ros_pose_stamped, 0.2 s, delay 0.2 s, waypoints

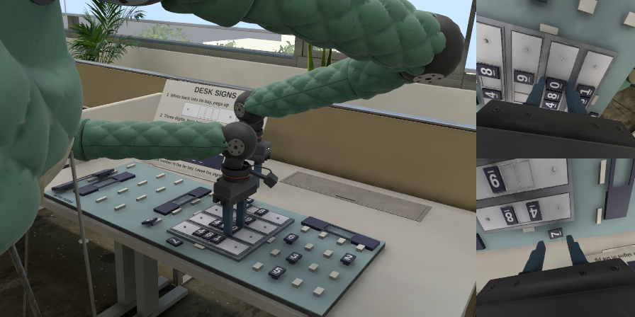R 700 -367 71, 0 0 -100, 44 90 0, 42. L 503 -351 40, 0 0 -100, -86 51 0, 39. Camera -483 -435 560, 94 8 -34, 9 -100 3
right_pose: {position: {x: 0.7000, y: -0.3675, z: 0.0707}, orientation: {x: -0.225, y: -0.974, z: 0.000, w: 0.002}}
right_gripper: {position: 0.0420}
left_pose: {position: {x: 0.5028, y: -0.3512, z: 0.0396}, orientation: {x: -0.497, y: 0.868, z: 0.002, w: 0.002}}
left_gripper: {position: 0.0390}

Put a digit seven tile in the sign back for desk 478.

right_pose: {position: {x: 0.6999, y: -0.3677, z: 0.0768}, orientation: {x: -0.220, y: -0.975, z: -0.002, w: 0.003}}
left_pose: {position: {x: 0.5061, y: -0.3286, z: 0.0726}, orientation: {x: -0.497, y: 0.868, z: 0.001, w: 0.003}}
left_gripper: {position: 0.0300}
